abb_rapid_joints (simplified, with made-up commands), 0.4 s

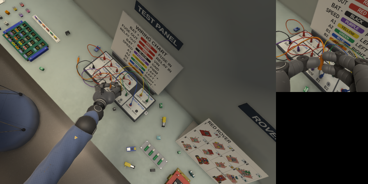R joints 90 78 -104 108 -26 5 155, 828 -438 198, 62 49 -61, 73 -65 21, 3, tips 0 -15 159, 15 9 160, -15 10 160. Torso joints 724. Base. Camera 619 -747 1277, 28 17 -94, 83 -53 15
MoveAbsJ [90.2,78.0,-103.6,107.6,-25.7,4.7,155.2], v10, fine, tool0;
g_MoveTo 2.7;
Set_thumb [0.0,-15.3,158.7];
Set_index [15.2,9.4,160.2];
Set_middle [-15.2,10.4,160.4];
Set_torso [723.7];
Set_base [0.0,0.0,0.0];

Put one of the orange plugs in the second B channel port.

MoveAbsJ [79.6,75.1,-106.2,96.1,-4.1,13.2,158.1], v300, fine, tool0;
g_MoveTo 0.0;
Set_thumb [0.0,-10.8,156.4];
Set_index [15.2,6.9,159.1];
Set_middle [-15.2,6.9,158.7];
